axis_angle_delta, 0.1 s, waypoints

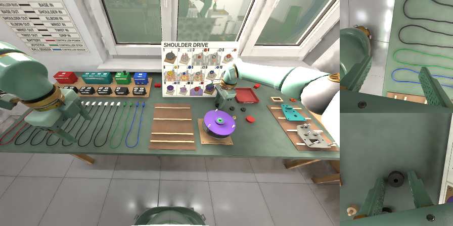R 662 -279 23, -1 1 -100, 98 17 -1, 38. L 410 298 172, 0 0 -100, 100 -9 0, 77. Base. Head 0 51. Camera 212 0 495, 63 0 -78, 0 -100 0

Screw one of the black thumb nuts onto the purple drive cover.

right position: -0.1 0.0 -0.5; rotation: -0.23 -0.59 -0.78 0.1
left position: 0.0 -0.1 0.0; rotation: 0.98 -0.06 -0.19 0.2
base: 0.0 0.1 0.0
